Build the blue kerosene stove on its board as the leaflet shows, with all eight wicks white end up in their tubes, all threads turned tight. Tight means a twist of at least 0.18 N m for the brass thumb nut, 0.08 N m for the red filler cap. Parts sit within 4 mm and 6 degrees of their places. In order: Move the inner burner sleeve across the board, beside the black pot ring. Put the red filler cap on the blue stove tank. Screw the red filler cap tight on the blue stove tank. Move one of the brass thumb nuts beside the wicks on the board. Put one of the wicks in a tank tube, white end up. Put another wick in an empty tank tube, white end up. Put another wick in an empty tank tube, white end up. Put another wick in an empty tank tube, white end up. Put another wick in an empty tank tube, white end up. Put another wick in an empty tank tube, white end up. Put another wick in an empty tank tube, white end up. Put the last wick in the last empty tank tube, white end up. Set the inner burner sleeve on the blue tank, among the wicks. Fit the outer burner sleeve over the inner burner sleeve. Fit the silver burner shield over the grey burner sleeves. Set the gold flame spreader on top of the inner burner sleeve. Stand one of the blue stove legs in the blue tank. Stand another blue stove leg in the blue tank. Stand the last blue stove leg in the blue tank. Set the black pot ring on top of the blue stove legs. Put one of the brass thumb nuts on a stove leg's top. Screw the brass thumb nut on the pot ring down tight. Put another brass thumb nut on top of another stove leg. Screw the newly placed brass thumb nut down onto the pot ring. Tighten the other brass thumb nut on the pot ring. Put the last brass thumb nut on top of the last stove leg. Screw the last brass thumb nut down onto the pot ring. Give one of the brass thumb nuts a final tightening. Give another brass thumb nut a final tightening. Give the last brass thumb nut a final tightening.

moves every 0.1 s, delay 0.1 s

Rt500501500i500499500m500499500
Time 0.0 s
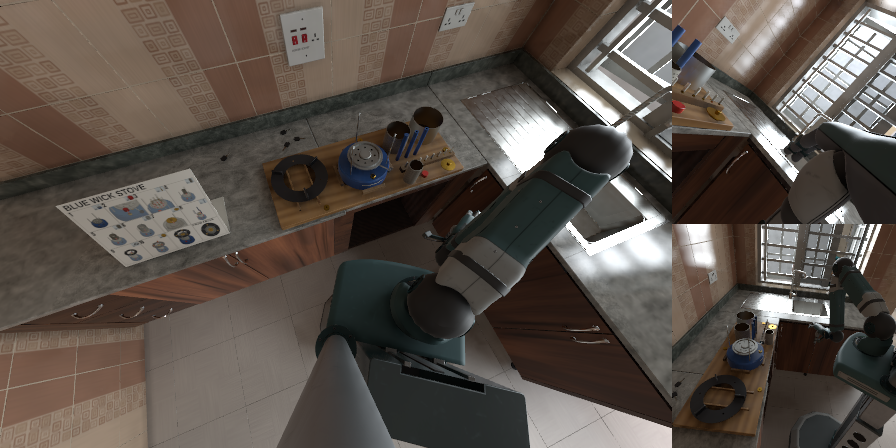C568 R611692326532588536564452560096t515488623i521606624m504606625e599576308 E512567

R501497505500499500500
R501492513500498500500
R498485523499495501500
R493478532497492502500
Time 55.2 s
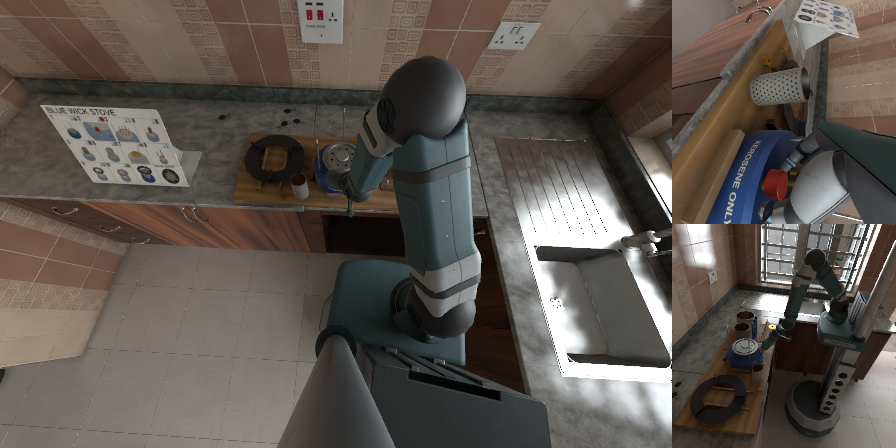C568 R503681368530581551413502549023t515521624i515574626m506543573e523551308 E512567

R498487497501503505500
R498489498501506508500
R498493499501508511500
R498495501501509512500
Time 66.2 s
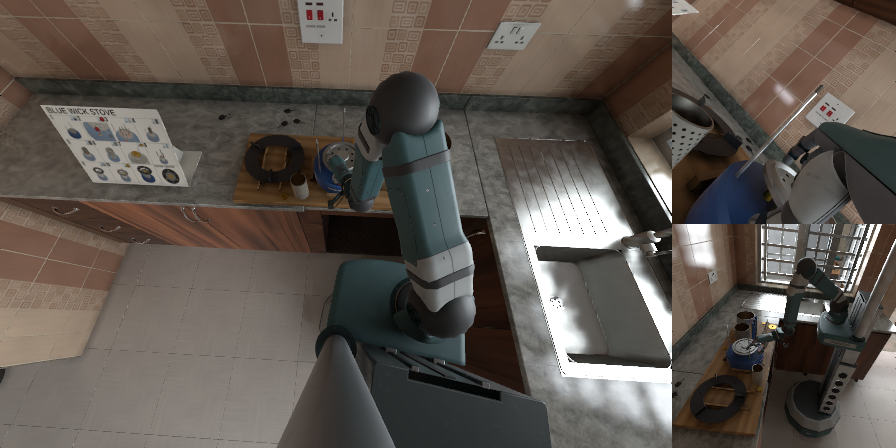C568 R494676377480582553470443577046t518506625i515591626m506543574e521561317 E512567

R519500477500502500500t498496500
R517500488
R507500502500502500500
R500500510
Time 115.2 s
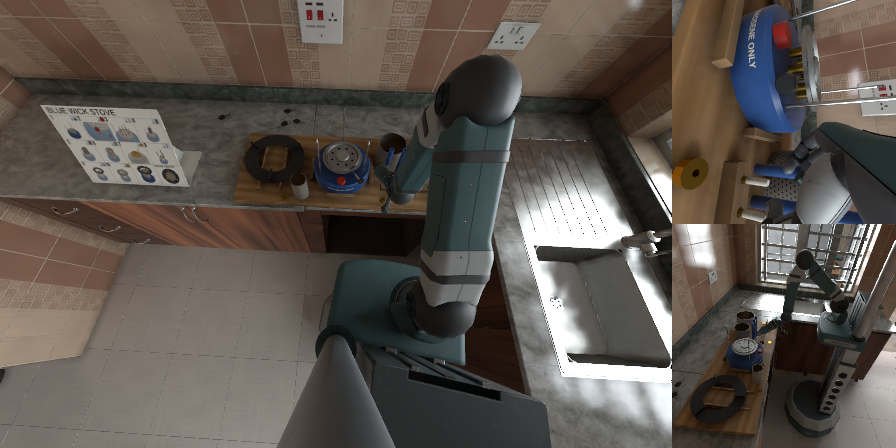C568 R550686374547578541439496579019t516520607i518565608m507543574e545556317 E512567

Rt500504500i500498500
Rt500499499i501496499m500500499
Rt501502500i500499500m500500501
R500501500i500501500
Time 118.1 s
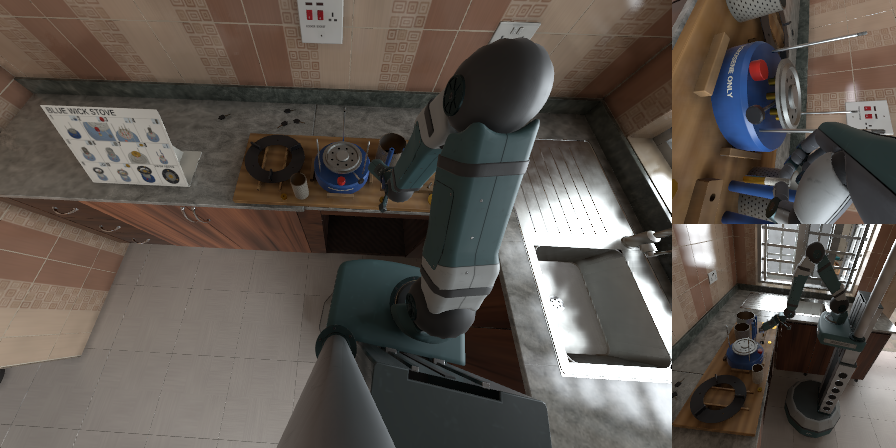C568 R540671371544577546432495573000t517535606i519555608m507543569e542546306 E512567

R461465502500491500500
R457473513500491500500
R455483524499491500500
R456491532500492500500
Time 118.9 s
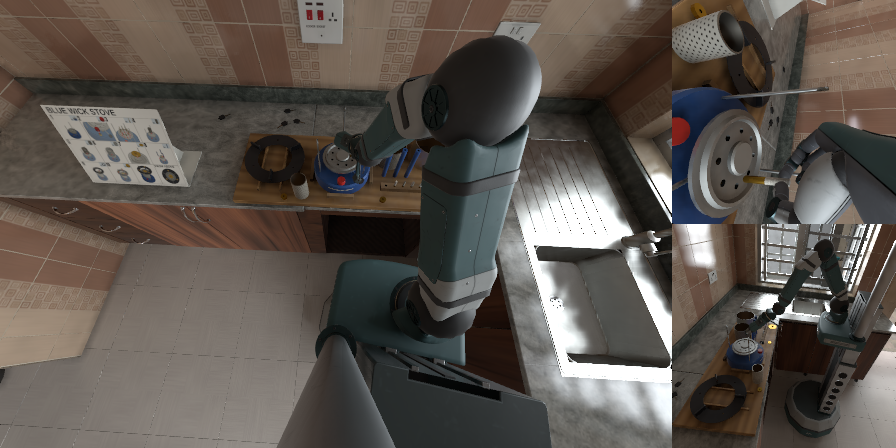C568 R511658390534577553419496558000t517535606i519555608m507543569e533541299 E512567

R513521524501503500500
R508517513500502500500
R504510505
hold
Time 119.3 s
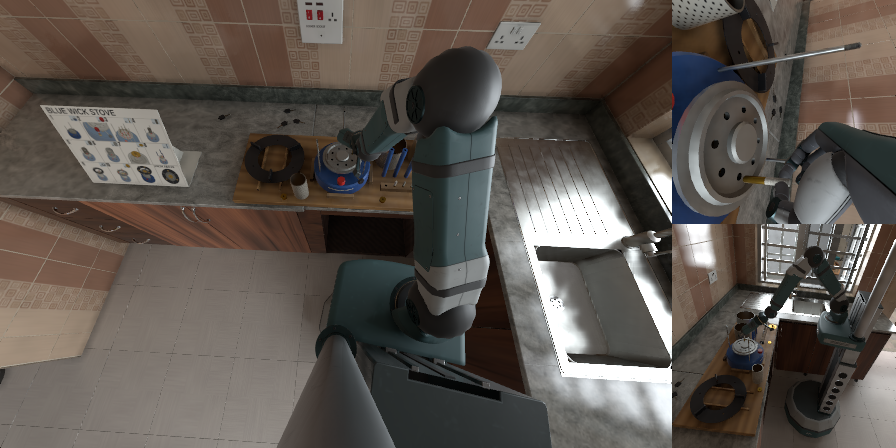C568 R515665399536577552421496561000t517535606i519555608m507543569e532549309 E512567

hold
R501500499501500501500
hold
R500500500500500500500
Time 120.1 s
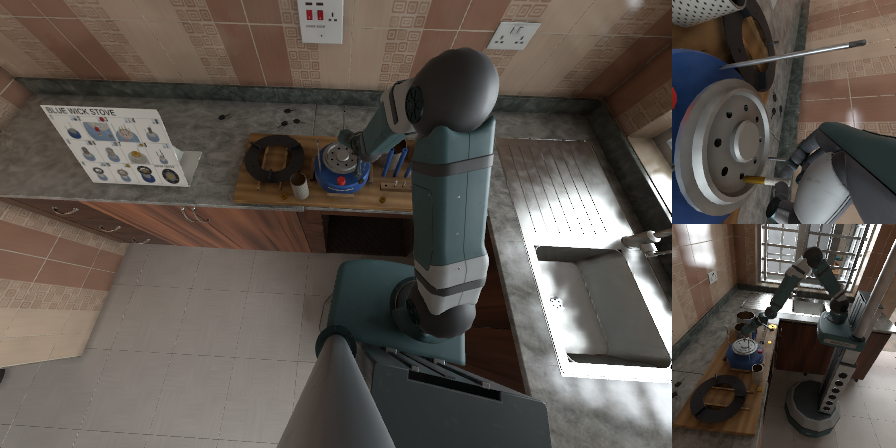C568 R515666399536577552421495561000t517535606i519555608m507543569e532550310 E512567

R498509501
R499510500500500500500
R500512500
R500513500
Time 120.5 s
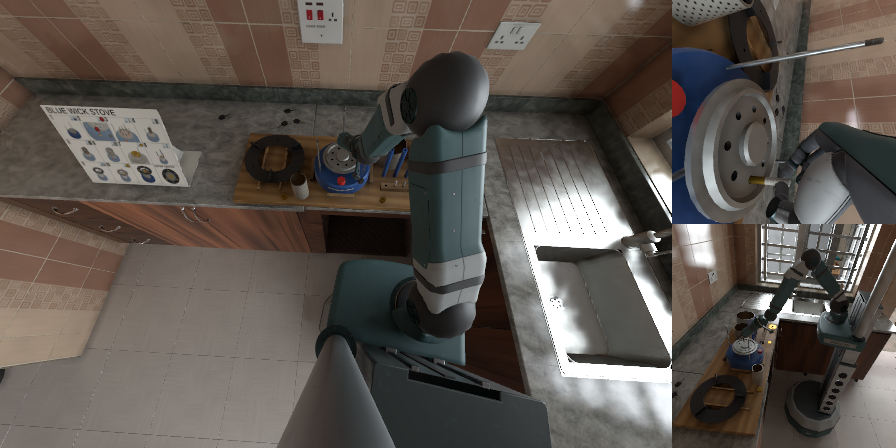C568 R514670399536577552421495561000t517536606i519555608m507543569e531552312 E512567

R500514500
R500512500
Rt501502499m500500499
R500502500
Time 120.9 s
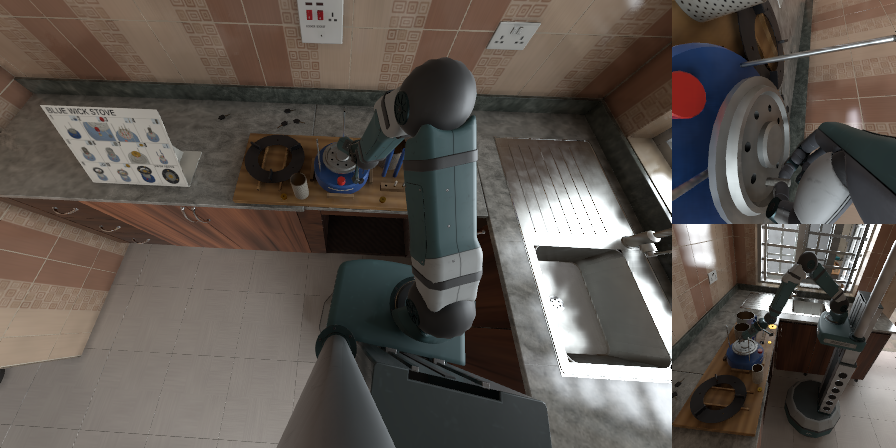C568 R514675399536577552421495561000t517535606i519554608m507543569e530556315 E512567

hold
hold
Rt500501500
Rt500501500i500501500
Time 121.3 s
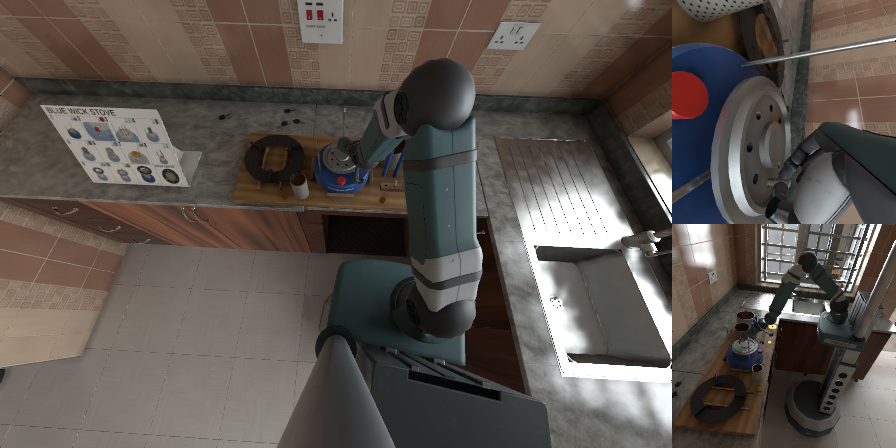C568 R514675399536577552421495561000t518535606i519554608m507543568e530556315 E512567

Rt500498500i500502500
Rt500496501i499505500
Rt500493501i499509500m500500502
Rt500493501
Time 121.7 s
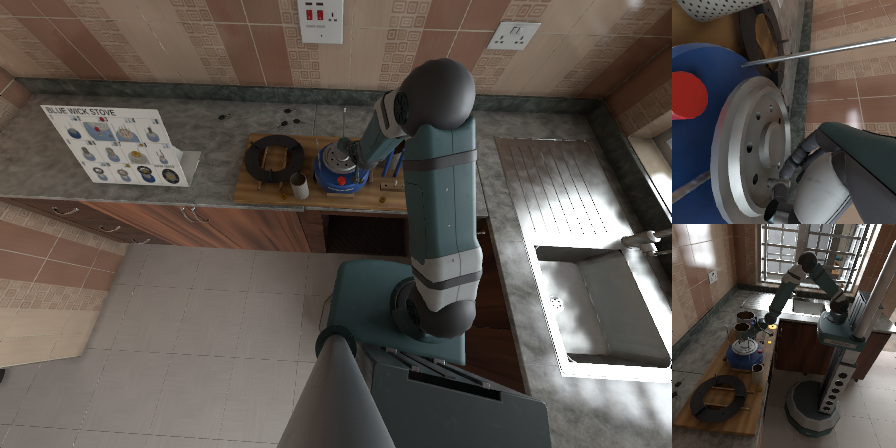C568 R514675399536577552421495561003t517532607i518557608m507543568e530556315 E512567

Rt500498499
Rt500502499m499500504
R499497497m499500504
R497490494500499500500
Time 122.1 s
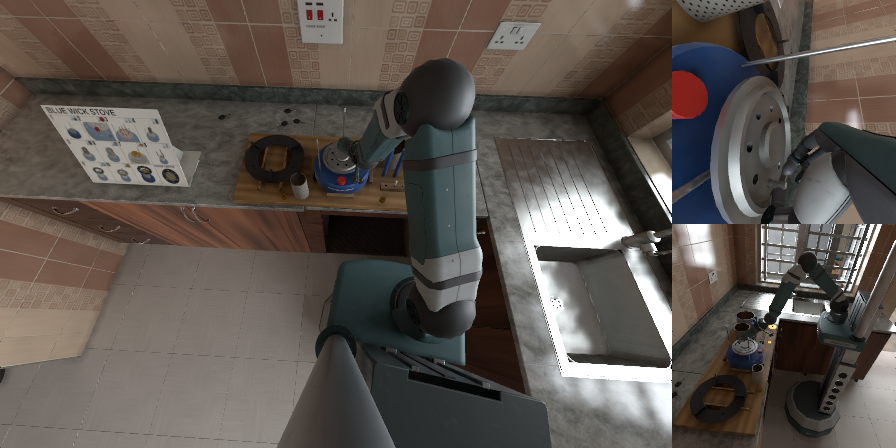C568 R514675399536577552421495561010t517529607i518564608m506543572e530556315 E512567

R491483486500497500500
R484479476500496500500m500500501
R482478466499496501500
R485479459497497503500
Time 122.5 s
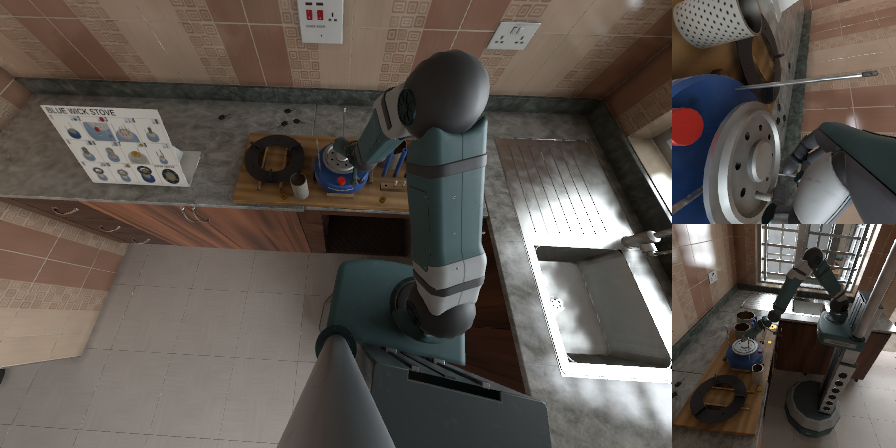C568 R510668392533577554418495558008t517530606i518564608m506543574e530550309 E512567

R495485461495502506500
R510496470494508508500
R520505479493512509500
R524509485493513509500
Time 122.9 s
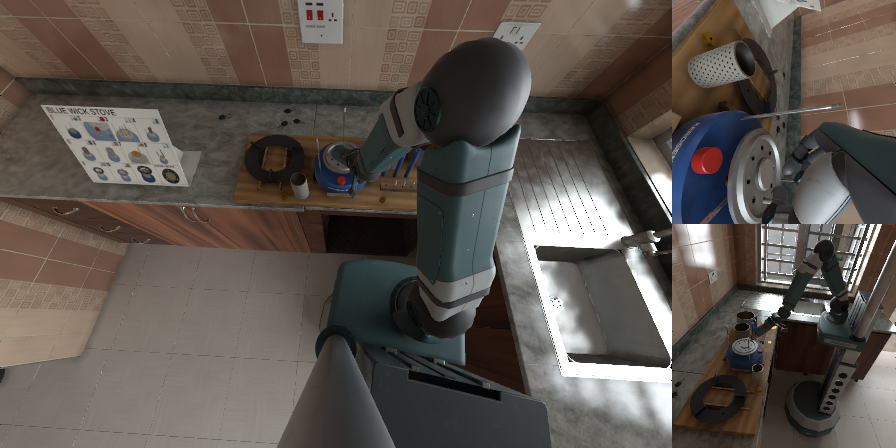C568 R510664377529583547422492563008t517530606i518564608m506543574e531542299 E512567

R526509487493514508500
R526509487493514508500
R526508487494514508500
R526509487494514508500
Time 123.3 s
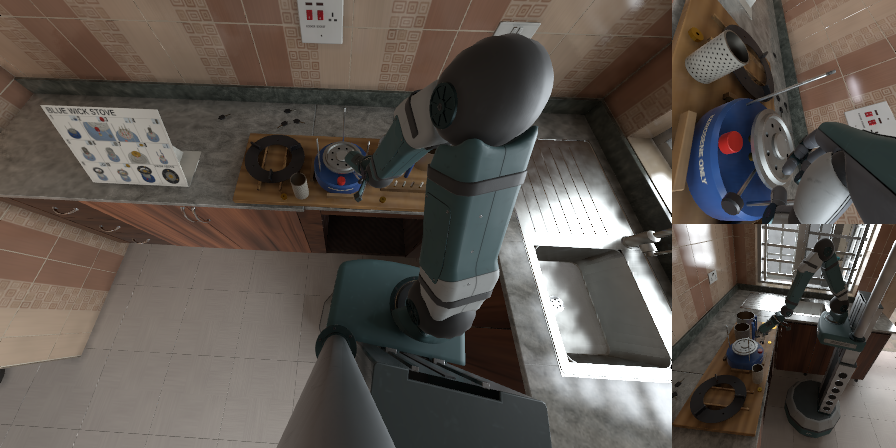C568 R519668370526591533438489578008t517530606i518564608m506543574e534541298 E512567

R526509487495515508500
R526509487495515508500
R526509488495515508500
R525509487495515508500
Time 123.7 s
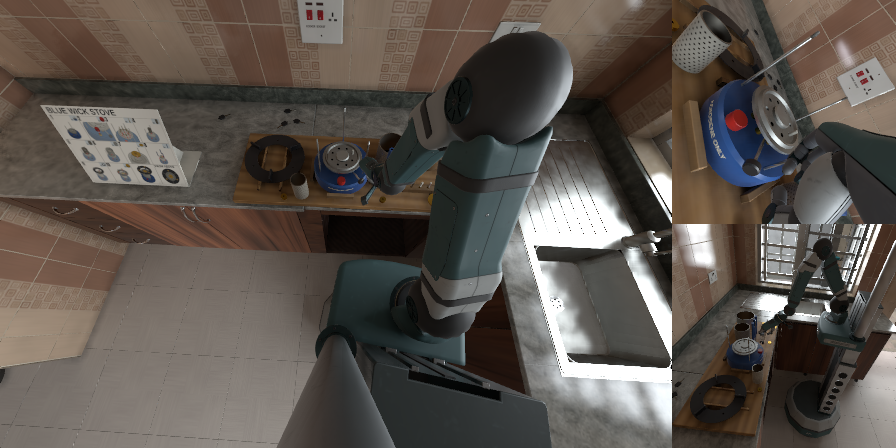C568 R529672364520596521457489590008t517530606i518564608m506543574e538541299 E512567

R525509488496515507500
R526509488496515507500
R527510492496516507500
R529513497496516507500
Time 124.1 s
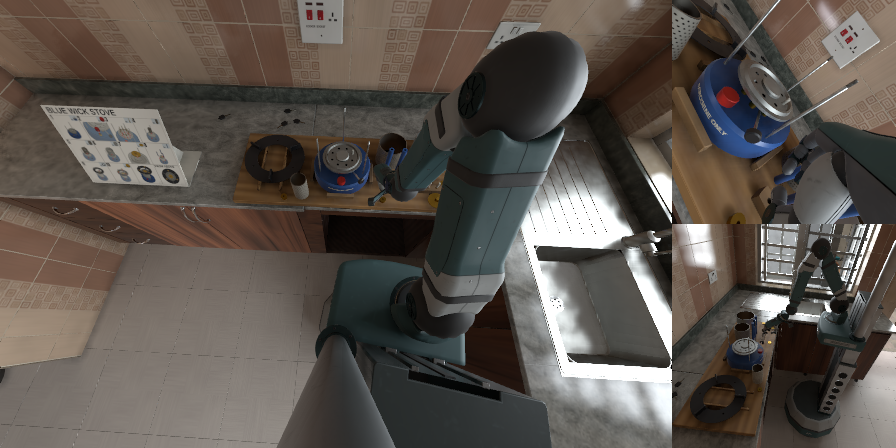C568 R539676359512599511479491597008t517530606i518564608m506543574e543541300 E512567

R530517507497515505500
R531523519498512503500
R530525528499509502500
R527524531500507501500
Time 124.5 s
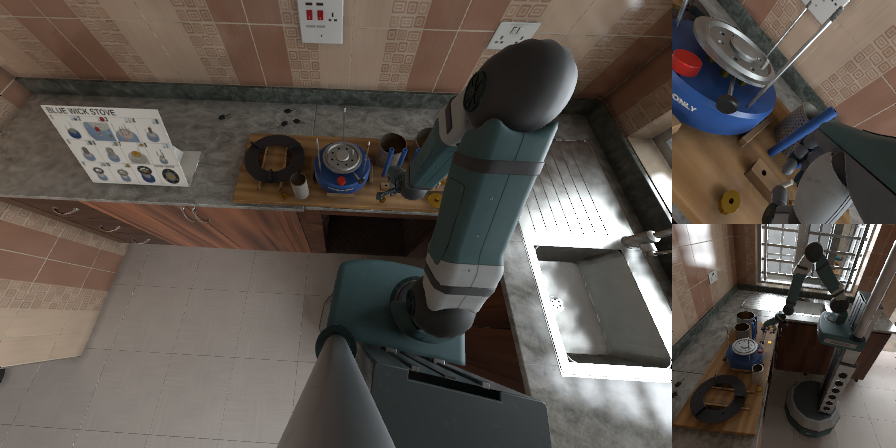C568 R551684363507600506500494600008t517530606i518564608m506543574e549546307 E512567

R521521526501504500500
R513518515501502499500
R506513506
R502506502
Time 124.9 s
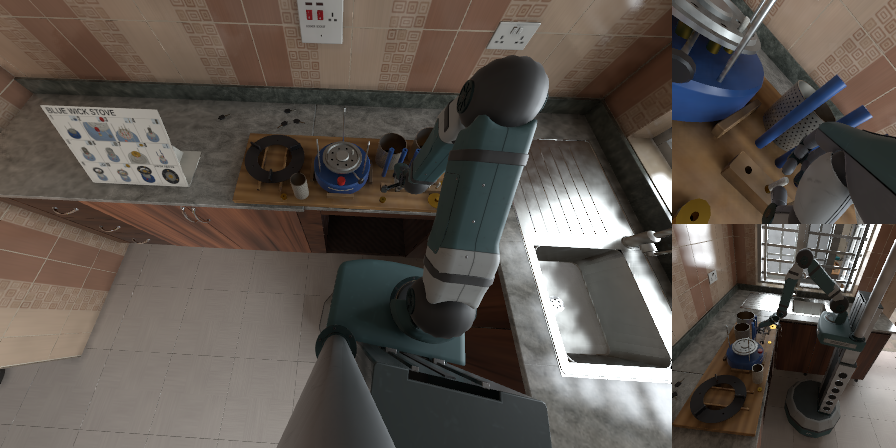C568 R558693372507600505505494600008t517530606i518564608m506543574e554557317 E512567

hold
hold
hold
Rt500504500i500495500
hold
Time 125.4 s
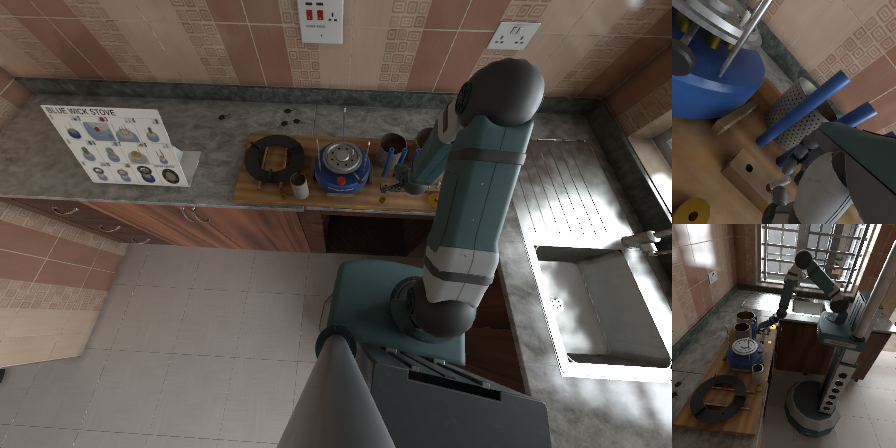C568 R558693372507600506505494600008t517530606i518564608m506543574e554557318 E512567

Rt500504500i500494500
Ri501494500
Rt500502500i501494500
Rt500497500i501494499
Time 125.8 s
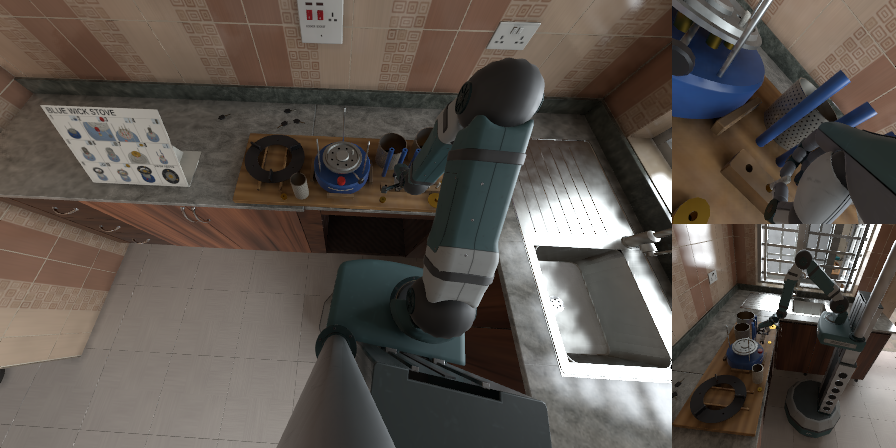C568 R558693372507600506505494600000t517535607i518557609m506543574e554557318 E512567

Rt500498500
Rt500500498i500498498m500500499
R500496500t501502499i500500499m500500497
R500487500t501504499i500499499
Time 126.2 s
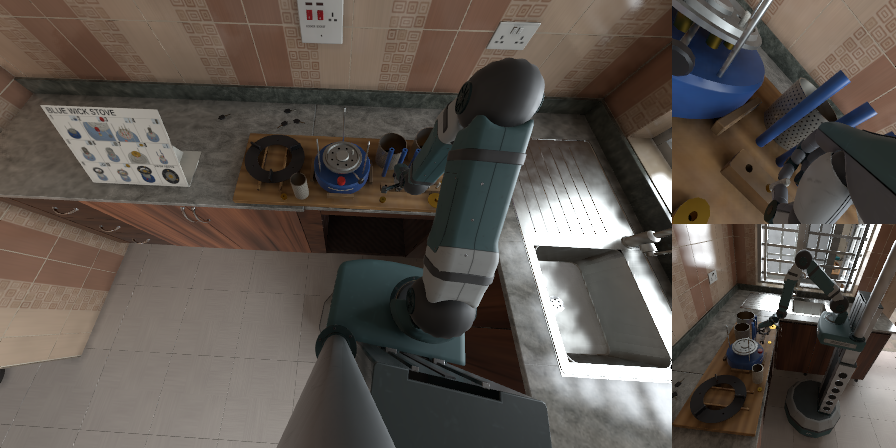C568 R558693372507600506505494600000t517533606i519554608m506543574e554557318 E512567

R495479498500499500500m500500497
R485475493500497500500m500500497
R472473490500494500500t500502499
R461472486499491500500
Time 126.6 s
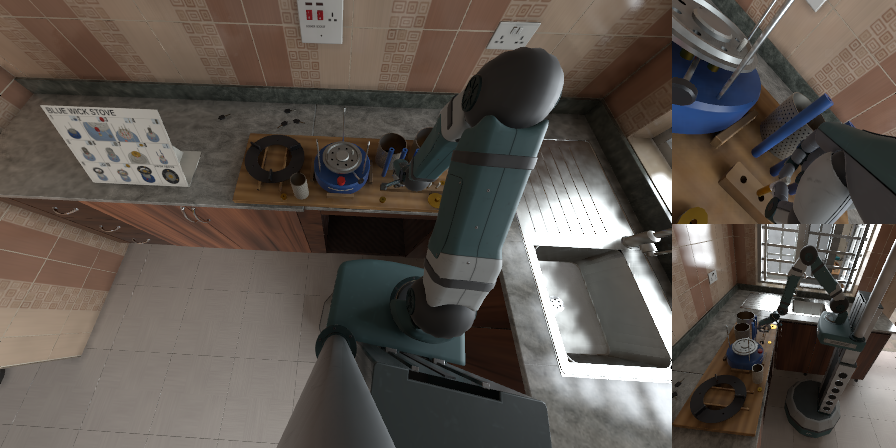C568 R552683370507600506501493600000t518535606i519554608m506543569e550549310 E512567

R455472484499489500500
R453472483500488500500
R451472487500488500500
R450472492500488501500
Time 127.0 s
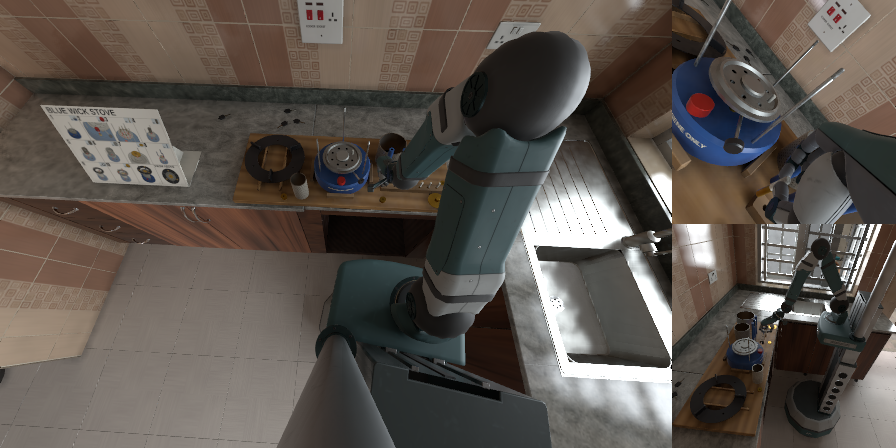C568 R534671364506600508484494598000t518535606i519554608m506543569e542539297 E512567

R454476506499489501500
R461482526499492500500
R469488543500495500500
R476492551
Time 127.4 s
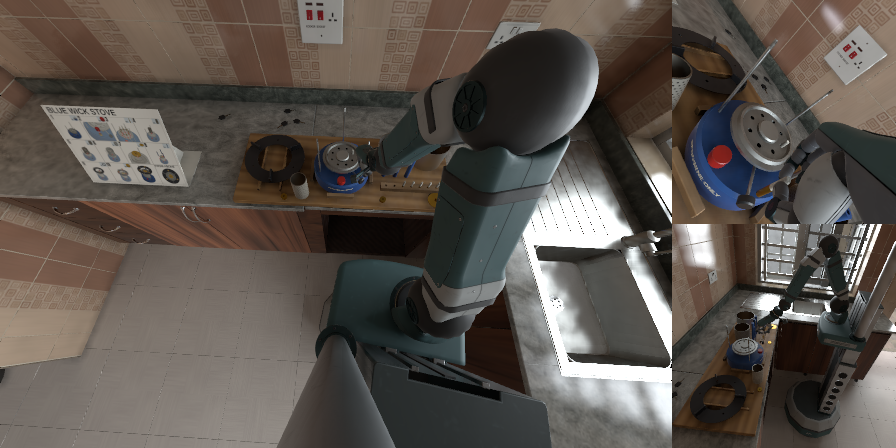C568 R520663371505600507473494596000t518535606i519554608m506543569e538538293 E512567

R480494553500499501500
R482494553
R484498550501499500500
R487504544
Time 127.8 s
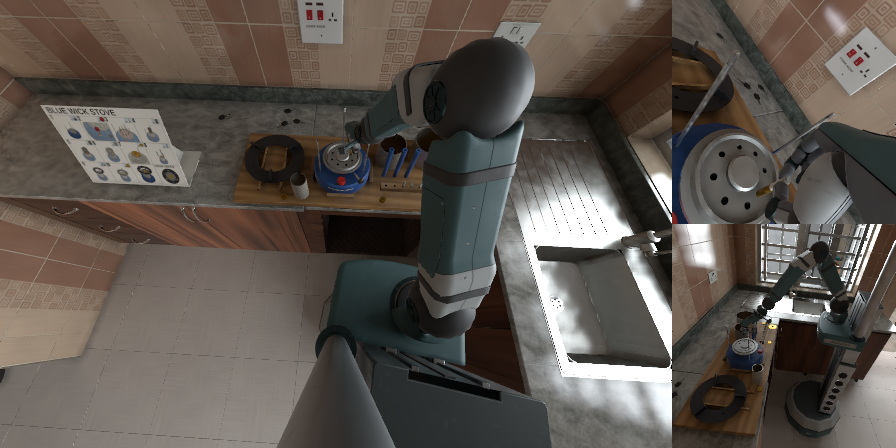C568 R512661393504600507471495596000t518535606i519554608m506543569e534544303 E512567

R492511531
R498516514
R501515502
hold
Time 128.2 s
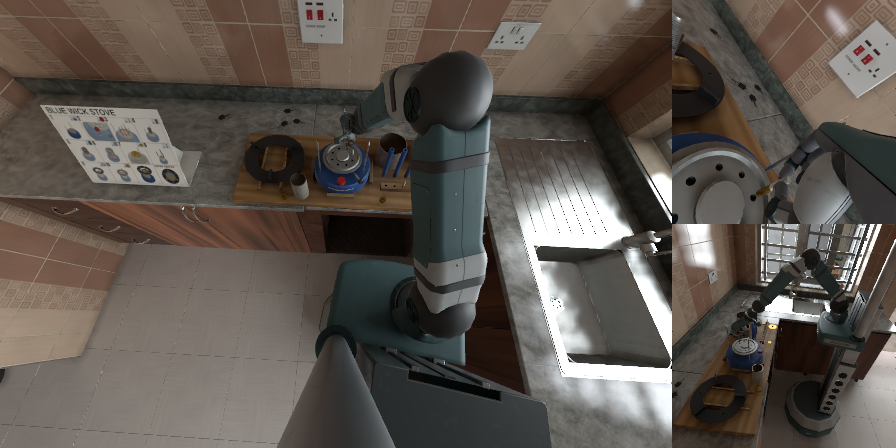C568 R509666403505600507470494595000t518535606i519554608m506543569e532552312 E512567

R501502499
hold
hold
R501504501
R501508502
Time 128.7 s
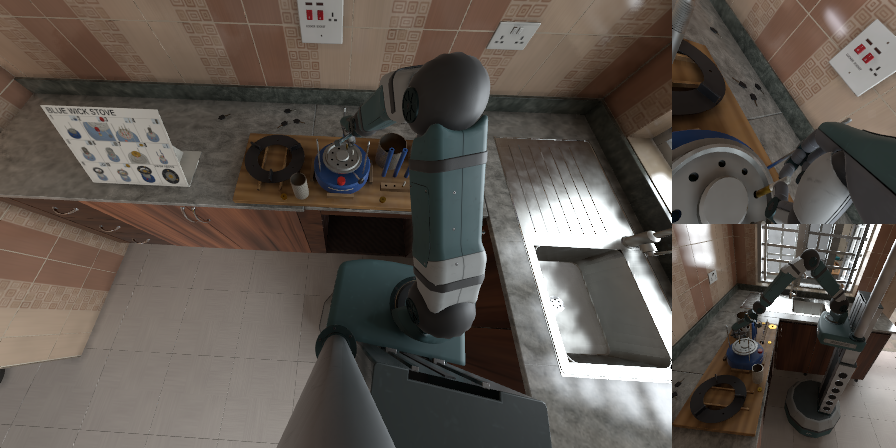C568 R509667403505600508471494595000t518535606i519554608m506543569e532553313 E512567

R500511501
R500513500
R500514499
R500513500
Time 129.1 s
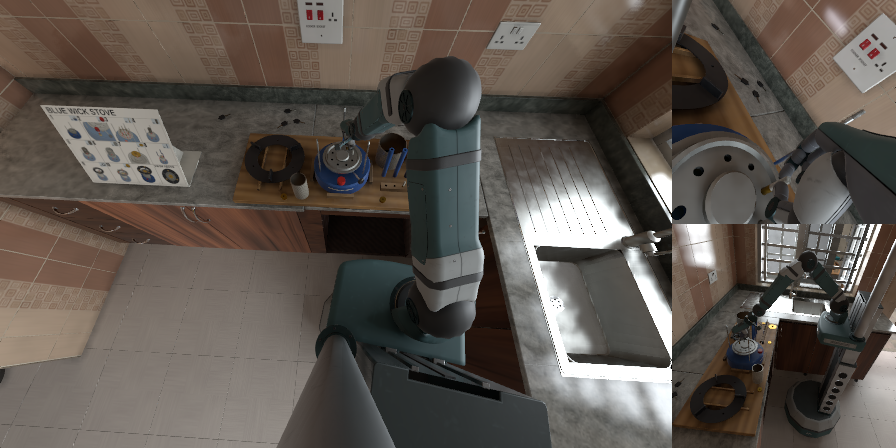C568 R509672403505600508471494595000t518535606i519554608m506543569e532555315 E512567

R500509500
hold
hold
hold
Rt500501500i500499500
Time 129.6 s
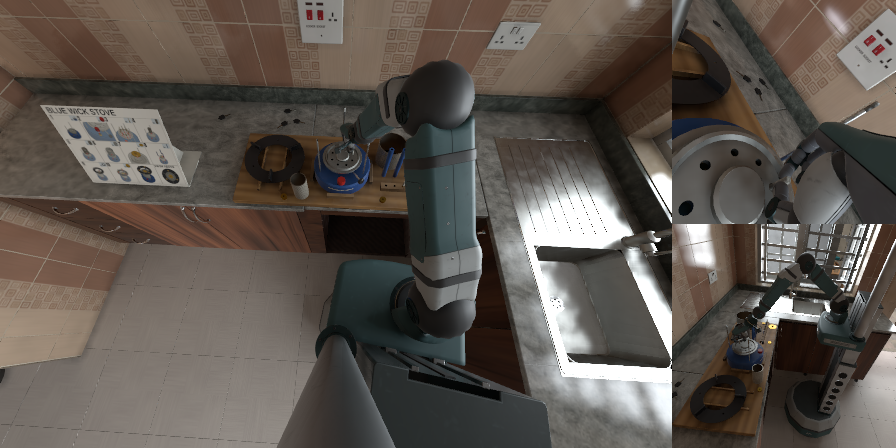C568 R509675403505600508471494595000t518535606i519554608m506543569e531557317 E512567

Rt500501500i500499500
Rt500498500i500502500
Rt500495500i500504499
Rt500493500i499509499m500500501
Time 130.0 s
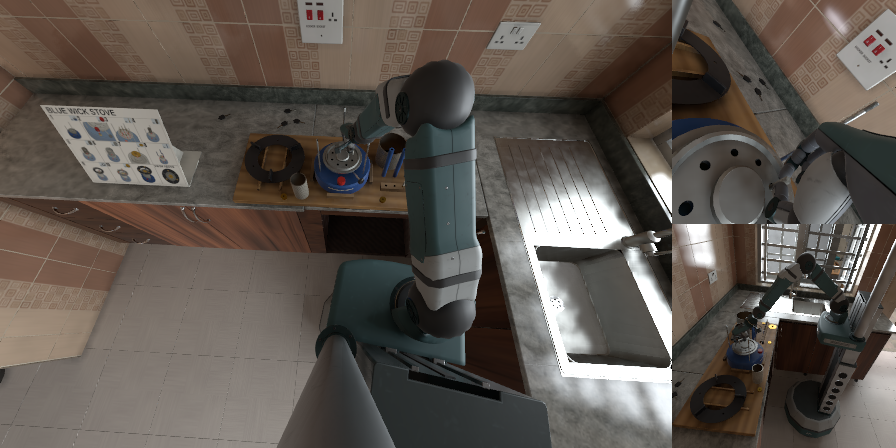C568 R509675403505600508471494595000t518534606i519555608m506543569e531557317 E512567

Rt500495501m500500502
Rt500499500m500499503
Rt500502500m500500502
R502495500500501500500m500500502
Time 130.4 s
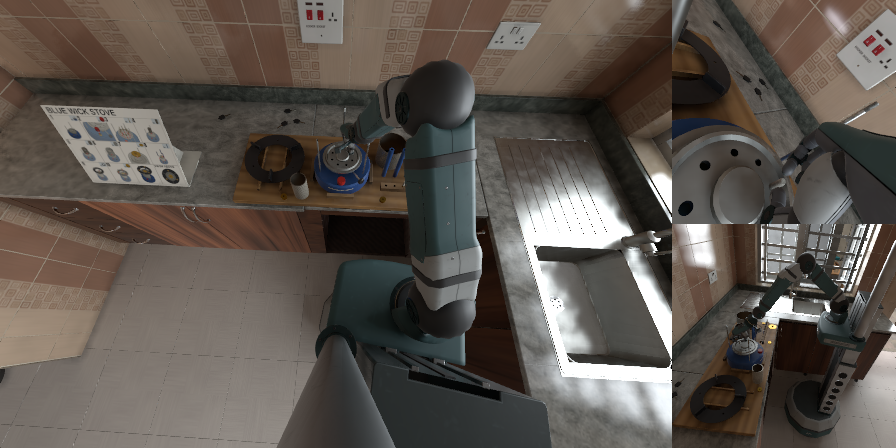C568 R509675403505600508471494595010t518528607i518563607m506543571e531557317 E512567

R505487499m500500502
R512478497500502500500m500500502
R521469493499504500500m500501502
R527462492500505500500
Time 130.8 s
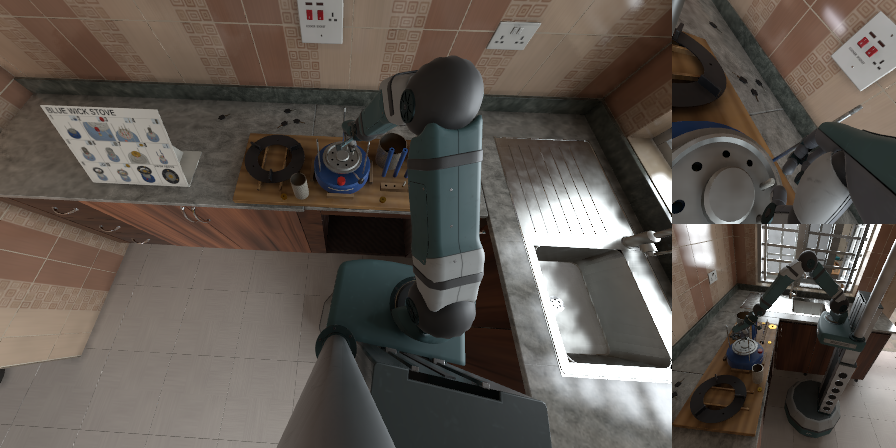C568 R512670403505600508472494596008t518530606i518564607m506543573e533554314 E512567

R531459490500505500500
R535462487499506500500
R538469480499508501500
R539485473499509501500
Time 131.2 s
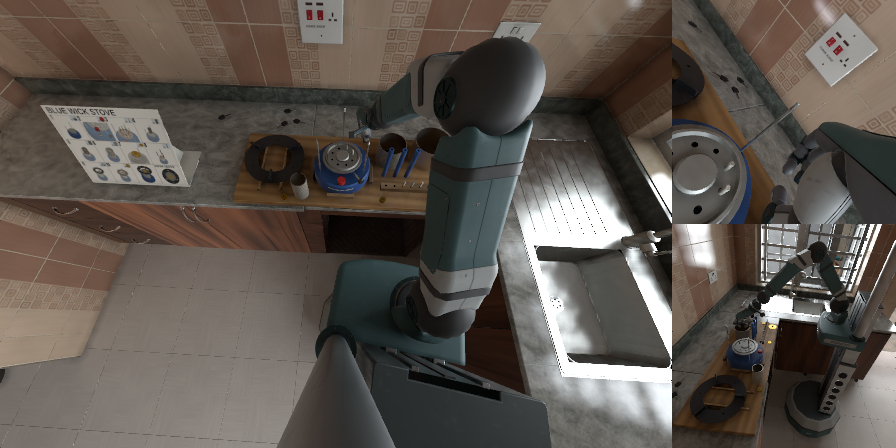C568 R524654399505600508480494598008t518531606i518564607m506543574e539543303 E512567

R537505466500509501500
R535519463499509501500
R533525462499509501500
R532526461499509501500
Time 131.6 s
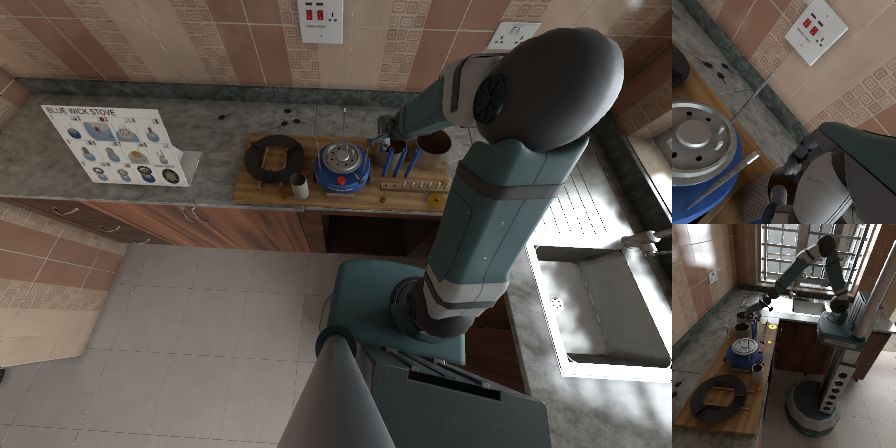C568 R539654385503600507493493600008t518531606i518564607m506544574e544538294 E512567

R532526461500510502500
R532528464500510502500
R533532469500510501500
R532538482499510501500
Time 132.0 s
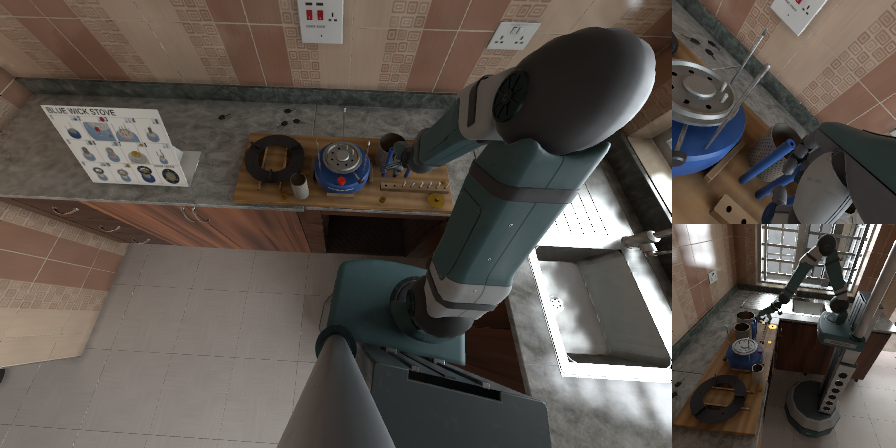C568 R551665369501600507507493600008t518531606i518564607m506544574e548537294 E512567

R530543499499508501500
R526543513500506500500
R521540520500504500500
R515533518
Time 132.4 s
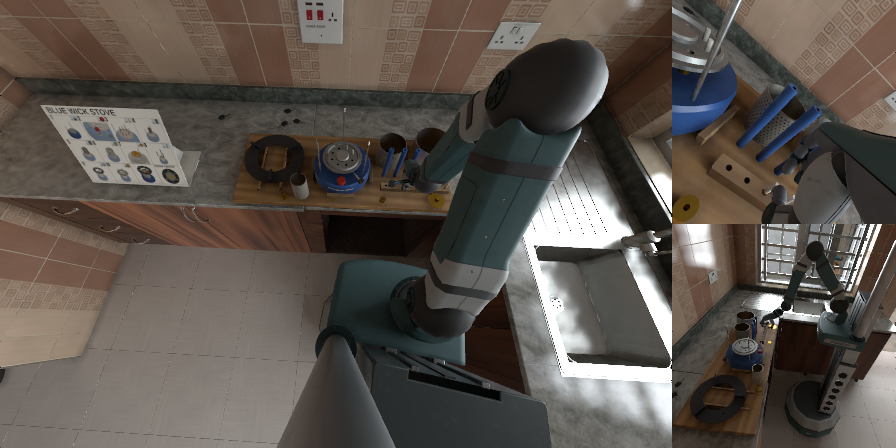C568 R562682367501600506519494598008t518531606i518564607m506544574e555547307 E512567

R509526511500501499500
R504516504
R502507501
R501501501501500500500
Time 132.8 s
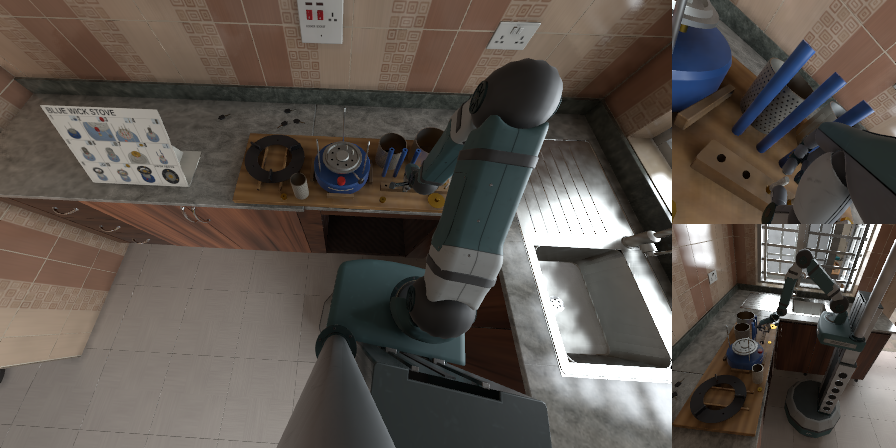C568 R567694372501600505521495598008t518531606i518564607m506544574e559558317 E512567

hold
hold
Rt500505500i501495500
hold
hold
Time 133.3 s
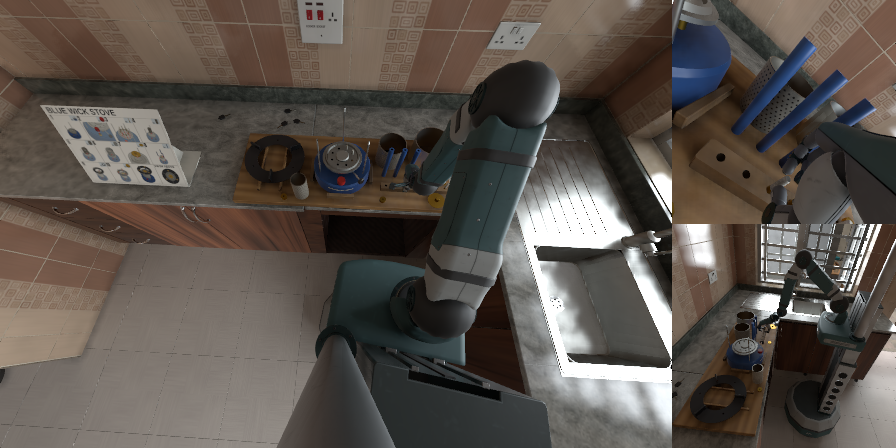C568 R567694372501600506521494598005t518532606i518562608m506544574e559558317 E512567

Ri500495500
Ri500495500
Rt500497500
Rt500496500i501495500
